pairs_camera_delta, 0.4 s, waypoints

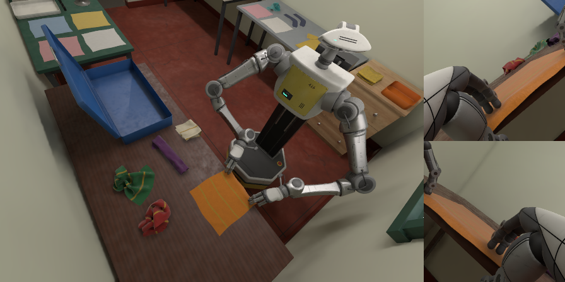R 100 166 1104, -43 83 35, -33 21 -92, 42, tips 14 22 134, 26 79 136, 7 80 136, -11 43 71. L 226 323 1025, -68 55 49, 65 14 75, 41, tips 14 -22 134, 25 -79 135, 7 -80 136, -11 -44 72. Base. Camera 1776, 14 -53 -84

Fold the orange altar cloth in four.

R: position x=+0 y=+4 z=+5 rotation rx=-9.0 ry=-5.5 rz=+2.0 grip=-1 thumb thumb_x=+0 thumb_y=+0 thumb_z=+0 index index_x=+0 index_y=+0 index_z=+0 middle middle_x=-1 middle_y=-3 middle_z=+0 ring ring_x=+0 ring_y=+0 ring_z=+0 | L: position x=+0 y=+4 z=+6 rotation rx=-3.9 ry=-8.7 rz=+4.8 thumb thumb_x=+0 thumb_y=+0 thumb_z=+0 index index_x=+0 index_y=+0 index_z=+0 middle middle_x=+0 middle_y=+0 middle_z=-1 ring ring_x=+0 ring_y=+0 ring_z=+0 | base forward=+0 left=+0 turn_left=+0.0
